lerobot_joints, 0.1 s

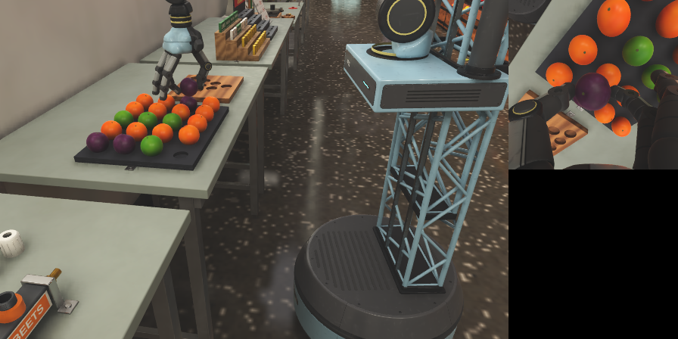R joints 13 31 5 112 -4 37 -38, 657 -93 942, 0 0 -100, 84 55 0, 50, tips 0 -38 175, 30 95 176, 0 35 178, -30 95 177. Torso joints 518. Camera 448 1068 1318, 1 -86 -51, -100 0 -2
{"j1.pos": 12.7, "j2.pos": 31.2, "j3.pos": 4.8, "j4.pos": 112.3, "j5.pos": -4.3, "j6.pos": 36.8, "j7.pos": -38.4, "grip.pos": 33, "thumb_x.pos": 0.0, "thumb_y.pos": -38.4, "thumb_z.pos": 175.5, "index_x.pos": 30.3, "index_y.pos": 94.8, "index_z.pos": 176.1, "middle_x.pos": 0.0, "middle_y.pos": 34.8, "middle_z.pos": 177.6, "ring_x.pos": -30.3, "ring_y.pos": 94.7, "ring_z.pos": 176.5, "t1.pos": 518.4}

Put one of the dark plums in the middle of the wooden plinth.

{"j1.pos": 18.4, "j2.pos": 32.4, "j3.pos": 4.7, "j4.pos": 110.0, "j5.pos": -4.2, "j6.pos": 37.8, "j7.pos": -43.7, "grip.pos": 23, "thumb_x.pos": 0.0, "thumb_y.pos": -30.8, "thumb_z.pos": 173.9, "index_x.pos": 30.3, "index_y.pos": 95.2, "index_z.pos": 176.1, "middle_x.pos": 0.0, "middle_y.pos": 24.1, "middle_z.pos": 175.3, "ring_x.pos": -30.3, "ring_y.pos": 94.2, "ring_z.pos": 176.7, "t1.pos": 518.5}
